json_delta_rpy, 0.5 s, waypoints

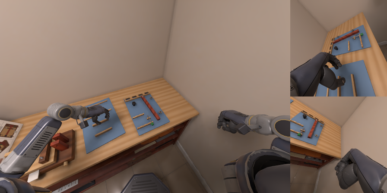R 304 -390 262, -1 0 -100, 100 1 -1, 0, tips 21 44 80, 17 48 124, 6 44 75, -10 40 66, -22 38 59. L 451 225 171, 1 -2 -100, -73 69 -2, 35, tips 15 -22 125, 23 -71 125, 6 -71 126, -10 -40 66, -22 -39 59. Base. Camera 113 -7 703, 70 -6 -72, -9 -100 0

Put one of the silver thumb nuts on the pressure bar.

{"right": {"position": {"x": 0.0, "y": -0.4, "z": -0.4}, "thumb": {"thumb_x": 0.0, "thumb_y": -0.5, "thumb_z": 0.1}, "index": {"index_x": -0.3, "index_y": -0.3, "index_z": 0.3}, "middle": {"middle_x": -0.2, "middle_y": 0.3, "middle_z": -0.7}, "ring": {"ring_x": -0.1, "ring_y": -0.6, "ring_z": 0.5}, "little": {"little_x": 0.0, "little_y": 0.0, "little_z": -0.1}}, "left": {"position": {"x": 61.8, "y": -192.2, "z": 0.0}, "rotation": {"roll": 0.3, "pitch": 0.3, "yaw": 12.3}, "grip": 0.37, "thumb": {"thumb_x": 0.2, "thumb_y": -0.1, "thumb_z": 0.0}, "index": {"index_x": 0.5, "index_y": -0.4, "index_z": 0.5}, "middle": {"middle_x": 0.0, "middle_y": 0.1, "middle_z": 0.0}, "ring": {"ring_x": 0.0, "ring_y": 0.1, "ring_z": 0.0}, "little": {"little_x": 0.2, "little_y": 0.4, "little_z": -0.9}}}
